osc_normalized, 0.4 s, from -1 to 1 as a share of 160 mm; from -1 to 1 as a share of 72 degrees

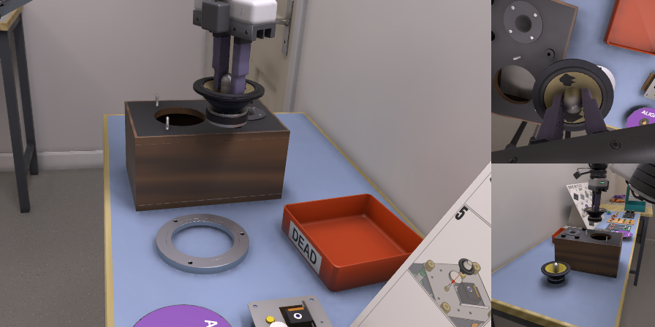R 653 -163 217, 1 0 -100, 28 -96 0, 23. Base. Camera 303 -763 433, 49 75 -44, 86 -51 8

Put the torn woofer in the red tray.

[0.237, -0.286, 0.001, 0.000, 0.000, 0.000, 0.75, 0.001, -0.002, 0.000]
